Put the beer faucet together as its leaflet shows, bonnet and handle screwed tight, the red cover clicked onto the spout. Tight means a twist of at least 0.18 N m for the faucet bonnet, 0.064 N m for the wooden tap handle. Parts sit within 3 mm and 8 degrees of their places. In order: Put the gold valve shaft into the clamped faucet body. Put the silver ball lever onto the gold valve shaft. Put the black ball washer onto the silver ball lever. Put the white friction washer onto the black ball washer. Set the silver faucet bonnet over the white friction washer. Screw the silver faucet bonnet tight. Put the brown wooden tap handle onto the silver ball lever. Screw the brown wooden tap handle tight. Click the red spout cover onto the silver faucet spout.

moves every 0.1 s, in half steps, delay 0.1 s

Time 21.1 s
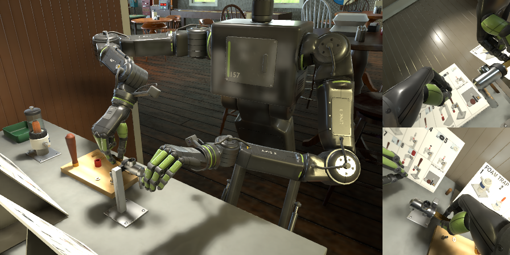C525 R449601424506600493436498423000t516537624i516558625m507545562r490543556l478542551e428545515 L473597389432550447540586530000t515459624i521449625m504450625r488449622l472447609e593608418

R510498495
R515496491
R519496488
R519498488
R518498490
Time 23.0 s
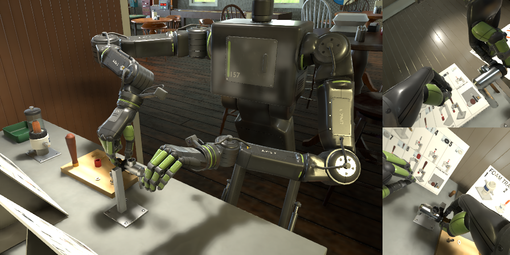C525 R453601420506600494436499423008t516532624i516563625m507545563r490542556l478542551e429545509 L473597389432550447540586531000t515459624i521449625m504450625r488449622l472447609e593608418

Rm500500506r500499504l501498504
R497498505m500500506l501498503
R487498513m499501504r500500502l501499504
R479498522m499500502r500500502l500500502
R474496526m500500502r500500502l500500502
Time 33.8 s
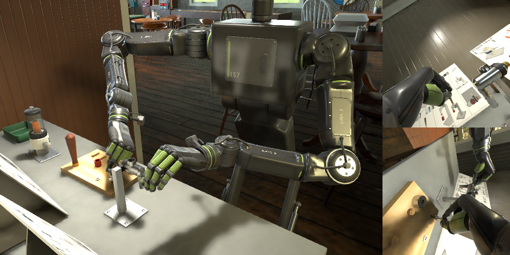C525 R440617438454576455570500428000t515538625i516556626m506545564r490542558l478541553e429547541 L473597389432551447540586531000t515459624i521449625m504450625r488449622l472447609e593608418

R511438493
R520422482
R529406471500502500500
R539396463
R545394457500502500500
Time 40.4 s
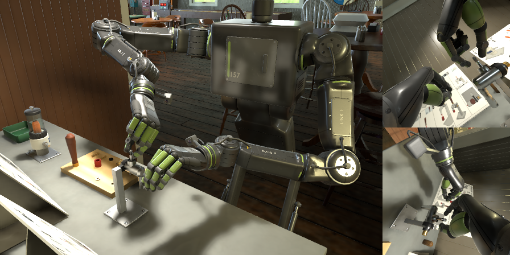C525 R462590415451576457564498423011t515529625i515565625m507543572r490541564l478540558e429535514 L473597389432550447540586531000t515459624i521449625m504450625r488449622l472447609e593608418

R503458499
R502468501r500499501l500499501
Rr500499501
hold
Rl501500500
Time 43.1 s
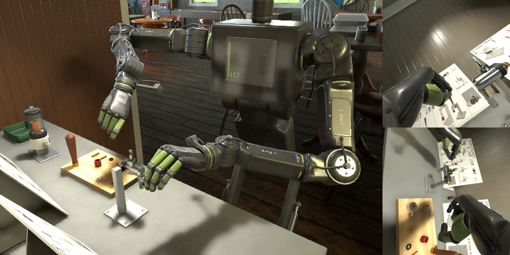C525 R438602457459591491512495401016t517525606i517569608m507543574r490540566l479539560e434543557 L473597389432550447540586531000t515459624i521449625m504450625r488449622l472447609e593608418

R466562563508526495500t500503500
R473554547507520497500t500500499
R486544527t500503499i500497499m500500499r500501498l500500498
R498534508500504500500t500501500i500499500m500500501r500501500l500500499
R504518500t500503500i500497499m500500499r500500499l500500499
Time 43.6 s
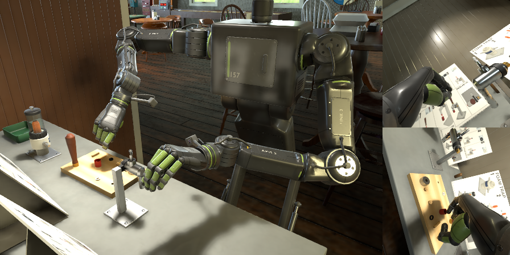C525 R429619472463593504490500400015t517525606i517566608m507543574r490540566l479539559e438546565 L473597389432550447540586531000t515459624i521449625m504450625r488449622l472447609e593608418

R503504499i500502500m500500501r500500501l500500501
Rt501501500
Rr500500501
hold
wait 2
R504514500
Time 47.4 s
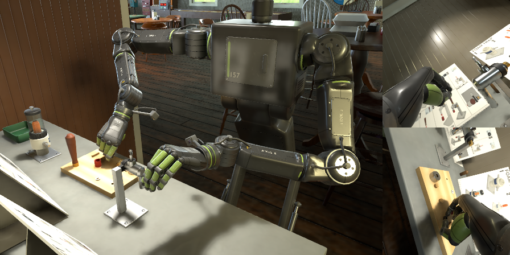C525 R430628472463593504490500401003t518534606i518558608m507544565r490542558l478541553e436547560 L473597389432550447540586530000t515459624i521449625m504450625r488449622l472447609e593608418

R507470493500496500500m500500502r500500501
R512466484501490498500m500500502r500500502l501500502
R523456463501480498500
R534444441500470496500
R543436423500462496500
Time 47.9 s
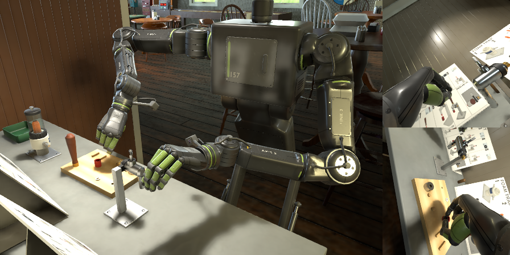C525 R433619466464593500501500400003t518534606i518558608m507544567r490542560l479541554e436546560 L473597389432550447540586530000t515459624i521449625m504450625r488449622l472447609e593608418

R548430414500458496500
R552428412502454497500e476468424
R553428410499452497500e480460417
R553430410498452499500
R553436410498454499500t500503498i500497499
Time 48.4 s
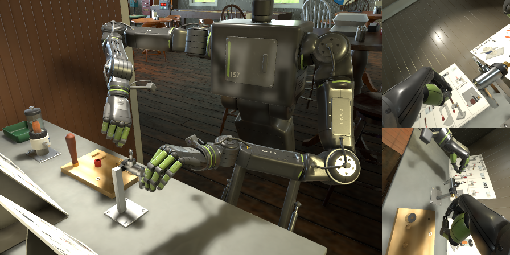C525 R446600441469594486542500409003t518534606i518558608m507544567r490542560l479541555e430539542 L473598389432551447540586531000t515459624i521449625m504450625r488449622l472447609e593608418

R555436407497452501500r500500499l500500499
R554440409496452502500t501504498i501496498m500500499
R548450422495458504500m500500498r499500498l500500498
R539466437496466502500
R525496464499480502500e506498456
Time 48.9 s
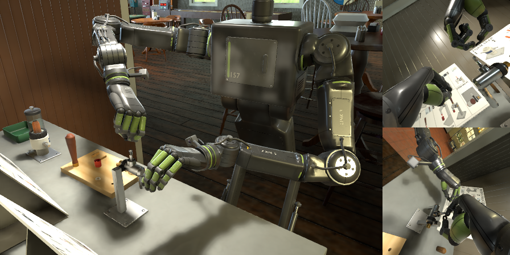C525 R459585417476593472575500434002t518534606i519558608m507544566r490542559l479541553e429531517 L473597389432551447540586531000t515459624i521449625m504450625r488449622l472447609e593608418

R512518488499492502500r500501499
R504516500
Rt500503499i500497499
Rt500502499m500500501r500499501l500500501
R502498501m500500502r500499502l500500502
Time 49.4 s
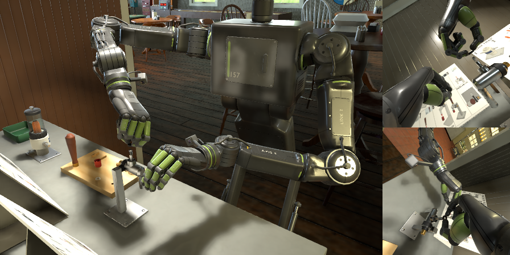C525 R461588414477593470579500439002t518534606i518558608m507544565r490543558l478541552e430532512 L473597389432550447540586530000t515459624i521449625m504450625r488449622l472447609e593608418

hold
hold
hold
R502504497
R501510494
hold
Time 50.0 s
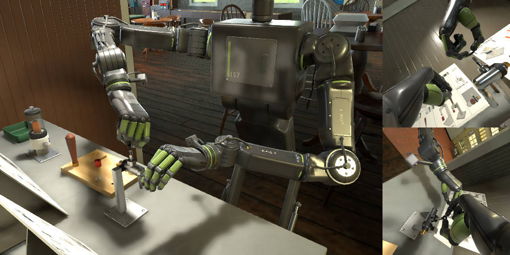C525 R460589413477593470579500439002t518534606i518558608m507544567r490542560l478541554e430532511 L473597389432550447540586530000t515459624i521449625m504450625r488449622l472447609e593608418

R503500499
hold
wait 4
R503502499
R503508499
R503510502
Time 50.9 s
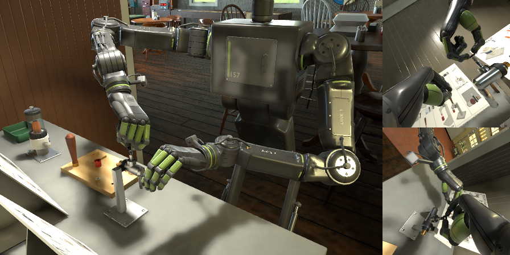C525 R460590413477593470579500439002t518534606i518558608m507544567r490542560l478541554e430533510 L473597389432550447540586531000t515459624i521449625m504450625r488449622l472447609e593608418

R503510502
R503514502
R503520499
R503520499
R503518499
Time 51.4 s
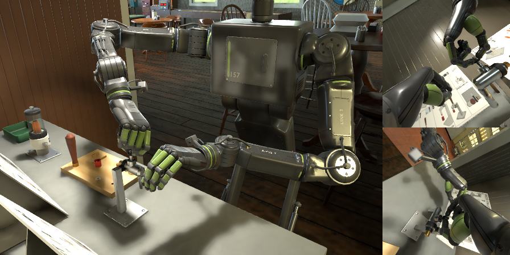C525 R460594413477593471579500439002t518534606i518558608m507544567r490542560l478541554e429535510 L473597389432550447540586531000t515459624i521449625m504450625r488449622l472447609e593608418

R502510501
hold
R503500502
hold
Ri501496498
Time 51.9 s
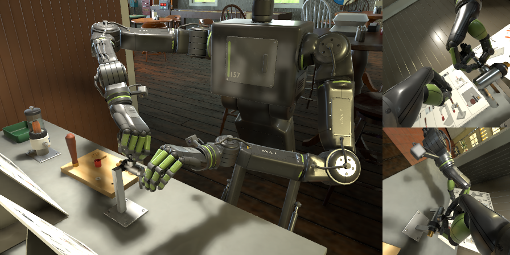C525 R460597413477593470579500439002t518534606i518558608m507544567r490542560l478541554e429536510 L473597389432550447540586531000t515459624i521449625m504450625r488449622l472447609e593608418

Rt500503499
Rt500504499m499500500r500500499l501500499
Ri501495497m500500499
Rr500501498l500500498
Rm500500499
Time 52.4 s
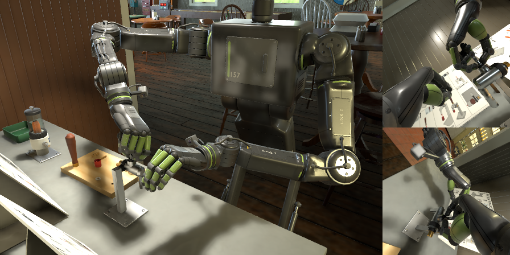C525 R460597413477593470579500439002t518534607i519558608m506544566r490542559l479541554e429536510 L473597389432550447540586531000t515459624i521449625m504450625r488449622l472447609e593608418

hold
Rt500503499i500498499
R502496501t500501500i500499500r500500501l500500501
Rt500498500i500502500
Rt500495501i500504500
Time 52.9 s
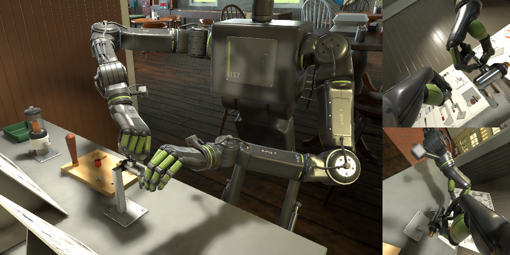C525 R460597413477593471579500439003t518533607i518558608m506544565r490542558l478541552e429536510 L473597389432550447540586531000t515459624i521449625m504450625r488449622l472447609e593608418

Rt500493501i499509500m500500502r500499501l501500501
Rt500495500m500499505r500498503l501499504
Rt499498499m500499507r500498504
Rm500500507r500498503l500499504
Rm500501507r500499503
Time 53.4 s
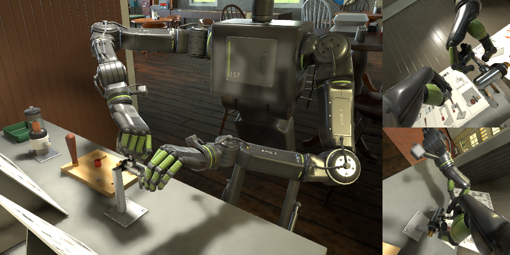C525 R460596413477593470579500439013t518527607i518566608m506543569r490540562l479540556e429536510 L473597389432550447540586530000t515459624i521449625m504450625r488449622l472447609e593608418

R502500501t500500499r500500502
R502500501m500501506r500500502l501500501
R502498501m500501505l501500501
R504490500m500501505r500501501
R504474500r500501501
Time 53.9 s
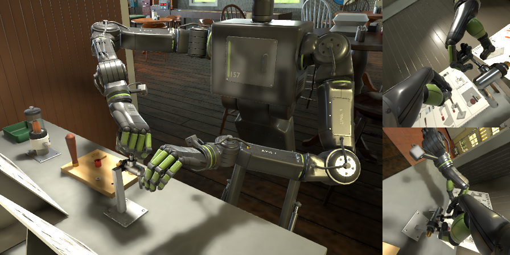C525 R460595413477593470579500439013t517527606i518567608m506544575r490539565l479539559e429536510 L473597389432550447540586531000t515459624i521449625m504450625r488449622l472447609e593608418

R501458503500502500500m499500500e502478504
R495452509500506500500m500500498
R482462522501516498500
R458486542502532497500m500500498
R438514556504546498500m500499498
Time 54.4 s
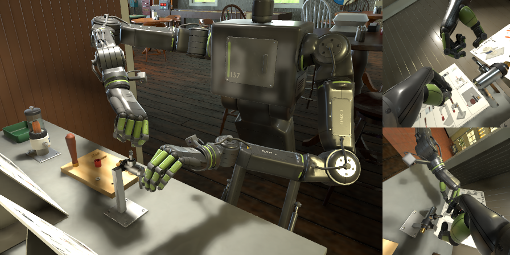C525 R458586415476593472575500434013t517527606i518567608m506544576r490540566l479539559e429531514 L473597389432550447540586531000t515459624i521449625m504450625r488449622l472447609e593608418

R429536562503552499500
R431552563502550501500
R437564560500548500500e499522551
R440572555499546502500
R445576551500544504500
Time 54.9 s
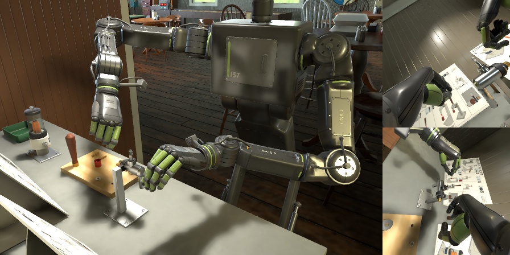C525 R439598432468594487539500408013t517527606i518567608m506543574r490540566l479539559e428535531 L473597389432550447540586530000t515459624i521449625m504450625r488449622l472447609e593608418

R451576545500538504500
R463566534500528504500
R476554523500520504500
R491542511
R500528504
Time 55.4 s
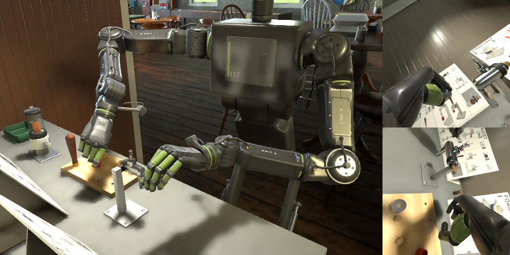C525 R427617443463593497508500400013t517527606i518567608m506543574r490540566l479539559e428543537 L473597389432551447540586531000t515459624i521449625m504450625r488449622l472447609e593608418

hold
hold
hold
hold
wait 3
R502514501
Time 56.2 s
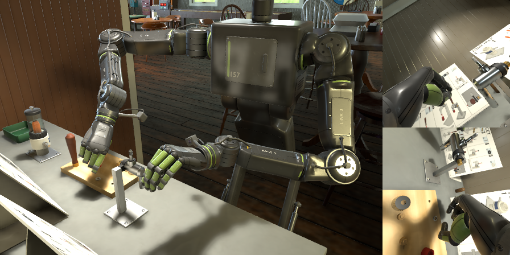C525 R427621443463593497508500400013t517527606i518567608m506543574r490540566l479539559e428545537 L473597389432550447540586531000t515459624i521449625m504450625r488449622l472447609e593608418

R500530500
R500534500
R502532501
R503528502
R502520501
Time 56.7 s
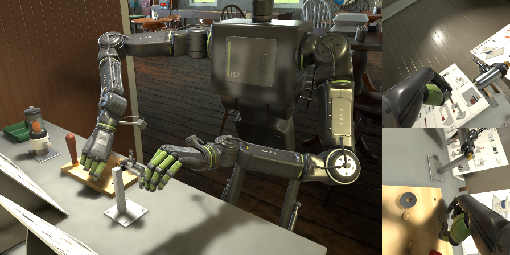C525 R426628443463593498508500400013t517527606i518567608m506543574r490540566l479539559e428548535 L473597389432551447540586531000t515459624i521449625m504450625r488449622l472447609e593608418

R502510501
hold
hold
Rt500505500i500496500
hold
Ri500495500
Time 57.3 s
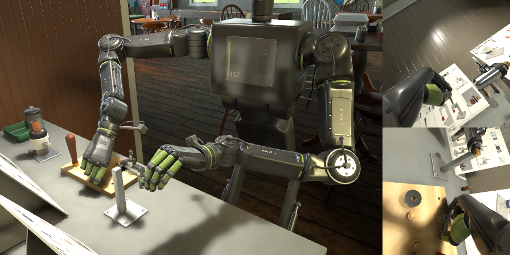C525 R426631443463593497508500400012t517528606i517566607m506543574r490540566l479539559e428550534 L473597389432550447540586531000t515459624i521449625m504450625r488449622l472447609e593608418

Rt500502500i500495500
hold
Rt500501500i500495500
Rt500502500i500495500
Rt500503500
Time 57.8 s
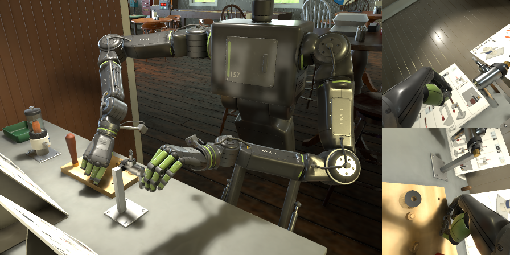C525 R426631443463593497508500400004t517533606i518561608m506543574r490540566l479539559e428550534 L473597389432550447540586531000t515459624i521449625m504450625r488449622l472447609e593608418

Rt500503500i500495500
Rt500499500i500499500
Rt501501498i501497498m500500499r500500499l500500499
Rt501503498i501496498m500500497r500500497l500500497
Rm500500497
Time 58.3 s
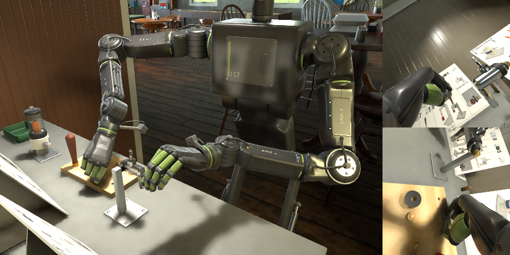C525 R426631443463593497508500400002t517534607i518558608m506543574r490540566l479539559e428550534 L473597389432550447540586531000t515459624i521449625m504450625r488449622l472447609e593608418

Rm500500497r500500497l501500497
Rm500500497r500500497
Rm500500497l501501498
Rm500500497r500500497l500500498
R503498502
R503488502m500500497r500501498l500501498e499492497
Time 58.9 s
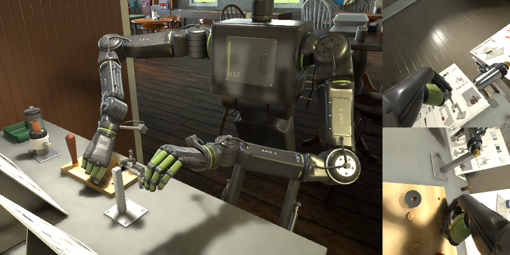C525 R426631443463593497508500400002t518534606i519558608m506543567r490540560l479540554e428550534 L473597389432550447540586531000t515459624i521449625m504450625r488449622l472447609e593608418

R502478501e499484502
R502470501t500503499m500501499
R504468500i500498499m500501501l500500501
R507468497500498500500m500500502r499501501
R512464491500494500500i500499500m500500502l500500502
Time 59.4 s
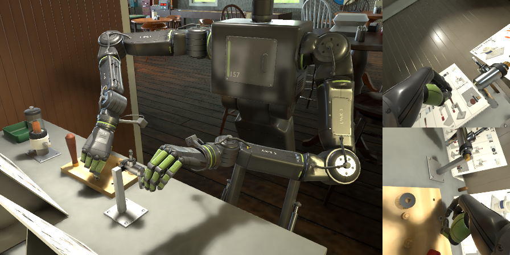C525 R426625443463593497508500400000t518536606i519555607m506544566r490541558l479541553e428547535 L473597389432550447540586531000t515459624i521449625m504450625r488449622l472447609e593608418

R523448481501484498500t500503501i500497501m500500508r500499507l500498506
R537430471501476498500
R549416462502468497500t500503501i501496501r500499505e500456477
R559408454502460497500t500504500e501446468
R554416454499462497500t500502500i500499500
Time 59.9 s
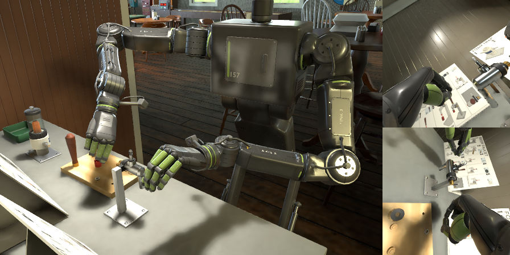C525 R435608435466594490529501404000t518539607i519552608m506544574r490540566l478539559e428539533 L473598389432550447540586531000t515459624i521449625m504450625r488449622l472447609e593608418

R533454473499478497500t500503498i500497498r500500499l501501500
Rm500500497r500500497l501501498 L502498501
R501498503500500500500
R501498503m500500497r500500497l500500497
Rm500500497r500501498l500500498
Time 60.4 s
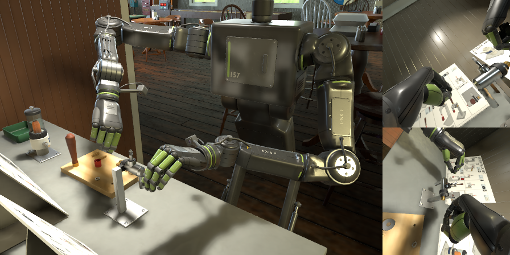C525 R440600430468594486542500409000t518540606i519552608m507544571r490540563l479540557e428533529 L473597389432551447540586531000t515459624i521449625m504450625r488449622l472447609e593608418

Rr500501498l500501498
R500500504500504500500t500501499i500499499l500500499
R490504513500514500500t500496501i499505500m500500502r500500502l500500502
R476514523500526500500t500489500i499512500m500499504r500500503
R466526533499538502500t500488501i498514500r500501503l500500503
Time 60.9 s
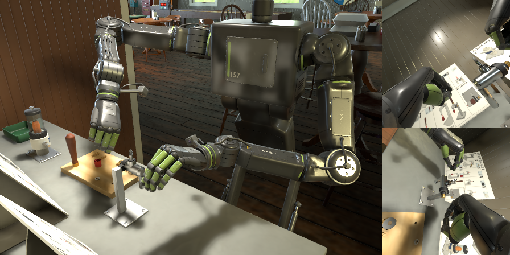C525 R439601432468594488535500406000t517538607i519554608m507544570r490541562l478540556e428534530 L473597389432550447540586531000t515459624i521449625m504450625r488449622l472447609e593608418

R457540539501546503500t500491501m499500503r500500502
R454552540500548504500t500496500
R459556536500544504500i500501500r500499501l501500501
R472552527498532503500r500499501
R483544516498520503500l500499501
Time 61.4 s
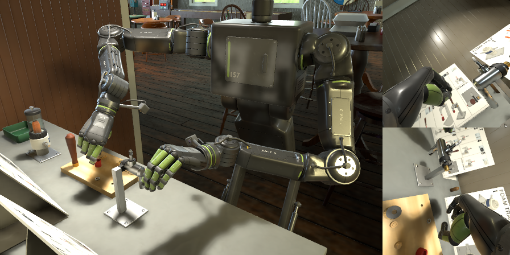C525 R427614443464593502496500400013t518527607i517567608m506544574r490540565l479540559e428541535 L473597389432550447540586531000t515459624i521449625m504450625r488449622l472447609e593608418

R495534509
R503520502
R504508500
hold
hold
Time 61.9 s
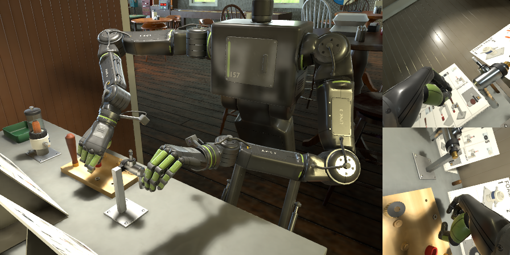C525 R425621444463593503490500401013t518527607i517567608m506544574r490540566l478539560e428545534 L473597389432550447540586531000t515459624i521449625m504450625r488449622l472447609e593608418

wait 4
R506512499
R507528497e498506485
R506534499e499508478
R504530498
R504526500
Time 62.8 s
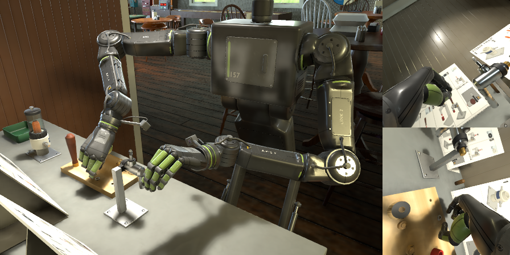C525 R426627444463593504490500401013t518527607i517567608m506544574r490540566l478539560e428546532 L473597389432550447540586531000t515459624i521449625m504450625r488449622l472447609e593608418

R503520502
R503510502
hold
hold
Rt500505500i500495500
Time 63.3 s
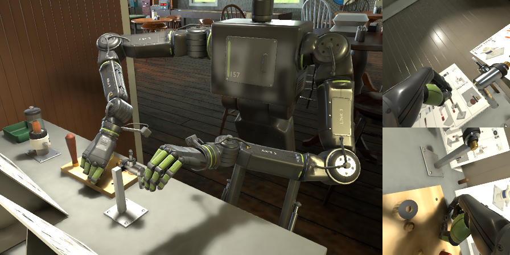C525 R426631444463593503490500401013t518527607i517567608m506544574r490540566l478539560e428548530 L473597389432550447540586531000t515459624i521449625m504450625r488449622l472447609e593608418

hold
Ri501495500
Rt500502500i501495500
Ri501495500
Rt500502500i500495500
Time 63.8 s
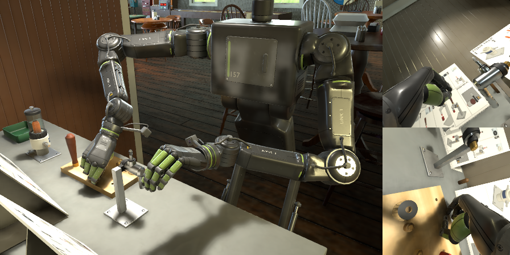C525 R426631443463593503490500401005t518532607i518562608m506544574r490540566l478539560e428548530 L473597389432550447540586531000t515459624i521449625m504450625r488449622l472447609e593608418

Rt500502500i500495500
Rt500503500i500495500
Rt500501500i500497500
Rt500501498i500498498l501500499
Rt501502497i501496497m501500497r500500497l501500497
hold
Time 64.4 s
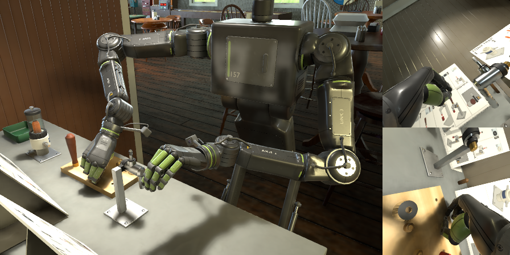C525 R426631443463593503490500401002t517534607i518559608m506544574r490540566l479539560e428548530 L473597389432550447540586531000t515459624i521449625m504450625r488449622l472447609e593608418

Rt501504499i501495499m500500497r500500497l501500497
Rt500504499m500500497r500500497l501500497
Rm500500497r500500497
Rt500504498m500500497r500500497l500501498
R502496501
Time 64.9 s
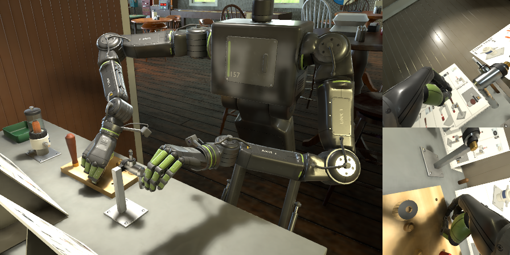C525 R426631443463593503490500401002t518533607i519558608m507544569r490540561l479539555e428548530 L473597389432550447540586531000t515459624i521449625m504450625r488449622l472447609e593608418

R502492501m500500497r500501498l500501499
R502486501i500497498m500501498l500501499
R502480501t500502499i500498499r499502500
R503474499t500501500i500499500m500500501l500500501
R506470499m500500502r500501501
